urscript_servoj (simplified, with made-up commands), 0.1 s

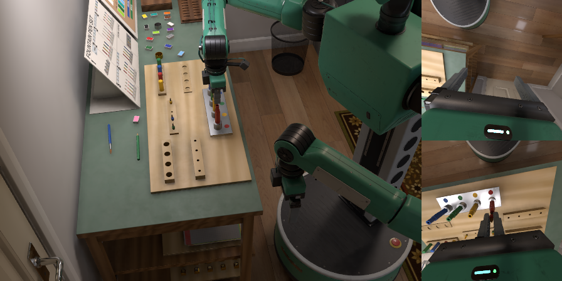R joints 84 71 -83 130 89 -92 84, 429 -315 163, 0 0 -100, 41 91 0, 9. L joints 90 43 -78 111 -85 102 -136, 531 179 244, 0 0 -100, 42 91 0, 110. Torso joints 592. Base. Camera 1037 690 1230, -34 -59 -73, -85 53 -4
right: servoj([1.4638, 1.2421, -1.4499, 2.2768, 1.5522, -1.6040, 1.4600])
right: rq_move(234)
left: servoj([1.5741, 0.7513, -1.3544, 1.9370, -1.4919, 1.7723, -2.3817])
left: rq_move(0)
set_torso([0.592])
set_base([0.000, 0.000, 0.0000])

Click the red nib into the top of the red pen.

right: servoj([1.4583, 1.2380, -1.4530, 2.2740, 1.5450, -1.5991, 1.4612])
right: rq_move(255)
set_base([0.000, 0.000, 0.0001])
